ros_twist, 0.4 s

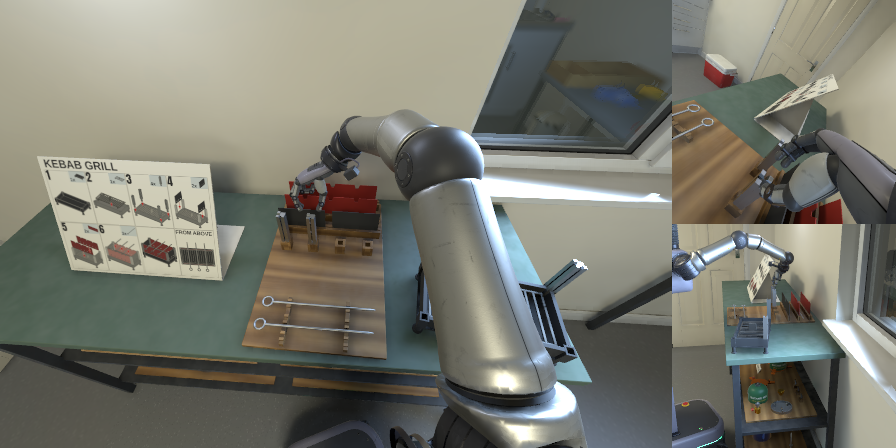R 583 -107 175, -22 13 -97, 40 92 3, 31, tips 13 18 105, 20 61 105, 5 61 105, -8 34 55. Base. Head -18 48. Camera 127 -26 623, 64 -21 -74, -31 -95 0

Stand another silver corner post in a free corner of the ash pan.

twist: {linear: {x: -0.001, y: 0.001, z: -0.009}, angular: {x: 0.00, y: 0.00, z: 0.00}}
gripper: {position: 0.030}
thumb: {thumb_x: 0.000, thumb_y: 0.000, thumb_z: 0.000}
index: {index_x: 0.000, index_y: 0.000, index_z: 0.000}
middle: {middle_x: 0.000, middle_y: 0.000, middle_z: 0.000}
ring: {ring_x: 0.000, ring_y: 0.000, ring_z: 0.000}
cmd_vel: {linear: {x: 0.000, y: 0.000}, angular: {z: 0.000}}
head: {pan: 0.00, tilt: 0.00}
